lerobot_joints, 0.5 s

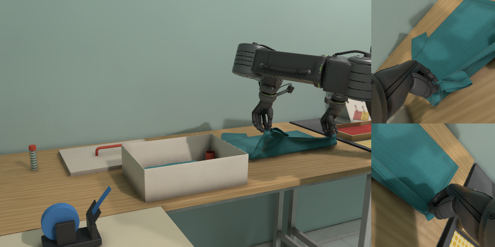R joints 80 41 -96 90 71 -70 54, 542 -177 49, -40 1 -92, 92 -1 -40, 0, tips 14 40 102, 18 49 107, 4 45 105, -10 40 102, -24 41 92. L joints 97 33 -110 90 82 -66 59, 552 128 103, -38 1 -93, -93 1 38, 0, tips 13 -35 103, 18 -48 105, 3 -48 104, -10 -44 102, -23 -45 92. Torso joints 682. Base. Camera -622 994 492, 88 -40 -25, -41 -91 0
{"right_j1.pos": 80.1, "right_j2.pos": 40.9, "right_j3.pos": -95.6, "right_j4.pos": 90.0, "right_j5.pos": 71.3, "right_j6.pos": -69.6, "right_j7.pos": 54.0, "right_grip.pos": 0, "right_thumb_x.pos": 14.0, "right_thumb_y.pos": 40.1, "right_thumb_z.pos": 102.1, "right_index_x.pos": 17.9, "right_index_y.pos": 49.2, "right_index_z.pos": 106.6, "right_middle_x.pos": 3.7, "right_middle_y.pos": 44.9, "right_middle_z.pos": 105.0, "right_ring_x.pos": -10.3, "right_ring_y.pos": 40.2, "right_ring_z.pos": 102.1, "right_little_x.pos": -23.7, "right_little_y.pos": 41.4, "right_little_z.pos": 91.9, "left_j1.pos": 96.5, "left_j2.pos": 32.9, "left_j3.pos": -110.0, "left_j4.pos": 89.8, "left_j5.pos": 82.4, "left_j6.pos": -65.6, "left_j7.pos": 58.8, "left_grip.pos": 0, "left_thumb_x.pos": 13.2, "left_thumb_y.pos": -35.4, "left_thumb_z.pos": 102.8, "left_index_x.pos": 17.8, "left_index_y.pos": -48.1, "left_index_z.pos": 104.9, "left_middle_x.pos": 3.2, "left_middle_y.pos": -47.5, "left_middle_z.pos": 104.2, "left_ring_x.pos": -10.2, "left_ring_y.pos": -43.9, "left_ring_z.pos": 102.4, "left_little_x.pos": -23.5, "left_little_y.pos": -45.4, "left_little_z.pos": 91.6, "t1.pos": 682.3, "forward.pos": 0.0, "left.pos": 0.0, "turn_left.pos": 0.0}

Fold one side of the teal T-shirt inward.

{"right_j1.pos": 81.3, "right_j2.pos": 36.3, "right_j3.pos": -97.0, "right_j4.pos": 80.2, "right_j5.pos": 79.1, "right_j6.pos": -71.4, "right_j7.pos": 47.1, "right_grip.pos": 0, "right_thumb_x.pos": 14.3, "right_thumb_y.pos": 48.9, "right_thumb_z.pos": 98.1, "right_index_x.pos": 16.7, "right_index_y.pos": 36.9, "right_index_z.pos": 102.1, "right_middle_x.pos": 4.1, "right_middle_y.pos": 41.4, "right_middle_z.pos": 103.2, "right_ring_x.pos": -10.3, "right_ring_y.pos": 40.6, "right_ring_z.pos": 102.1, "right_little_x.pos": -23.5, "right_little_y.pos": 41.8, "right_little_z.pos": 91.9, "left_j1.pos": 93.3, "left_j2.pos": 27.5, "left_j3.pos": -108.2, "left_j4.pos": 75.8, "left_j5.pos": 87.2, "left_j6.pos": -66.2, "left_j7.pos": 49.3, "left_grip.pos": 0, "left_thumb_x.pos": 14.4, "left_thumb_y.pos": -45.4, "left_thumb_z.pos": 98.8, "left_index_x.pos": 17.5, "left_index_y.pos": -41.0, "left_index_z.pos": 102.5, "left_middle_x.pos": 3.4, "left_middle_y.pos": -46.5, "left_middle_z.pos": 104.1, "left_ring_x.pos": -10.2, "left_ring_y.pos": -43.9, "left_ring_z.pos": 102.4, "left_little_x.pos": -23.4, "left_little_y.pos": -45.4, "left_little_z.pos": 91.6, "t1.pos": 682.6, "forward.pos": -0.2, "left.pos": 0.0, "turn_left.pos": 0.0}
